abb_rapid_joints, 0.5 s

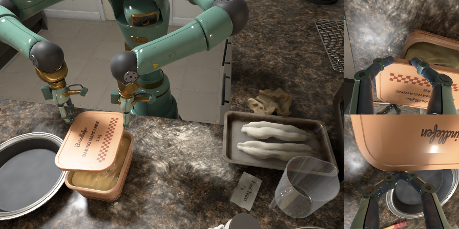R joints 88 37 -90 98 76 -76 51, 454 -85 124, 24 10 -96, 95 19 26, 0, tips 0 -5 96, 0 1 96. L joints 99 30 -106 92 98 -69 -109, 432 60 122, 3 -15 -99, 98 20 0, 20, tips 0 17 96, 0 -14 97. Torso joints 468. Camera 824 256 612, -66 -13 -74, -17 98 -2
T_ROB_R: MoveAbsJ [87.8,36.7,-90.4,97.6,76.0,-75.5,50.7], vmax, fine, tool0;
T_ROB_R: g_MoveTo 0.0;
T_ROB_R: Set_thumb [0.0,-5.3,96.4];
T_ROB_R: Set_index [0.0,0.6,96.2];
T_ROB_L: MoveAbsJ [98.9,30.5,-105.7,91.6,98.3,-69.3,-109.3], vmax, fine, tool0;
T_ROB_L: g_MoveTo 20.3;
T_ROB_L: Set_thumb [0.0,16.9,96.5];
T_ROB_L: Set_index [0.0,-14.2,96.5];
Set_torso [468.3];

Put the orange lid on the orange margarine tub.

T_ROB_R: MoveAbsJ [86.8,28.9,-91.0,89.1,72.8,-76.4,62.1], vmax, fine, tool0;
T_ROB_R: g_MoveTo 0.2;
T_ROB_R: Set_thumb [0.0,6.0,90.8];
T_ROB_R: Set_index [0.0,-14.9,86.4];
T_ROB_L: MoveAbsJ [95.0,25.3,-104.1,71.4,103.3,-72.0,-136.8], vmax, fine, tool0;
T_ROB_L: g_MoveTo 19.2;
T_ROB_L: Set_thumb [0.0,15.0,96.2];
T_ROB_L: Set_index [0.0,-15.1,96.5];
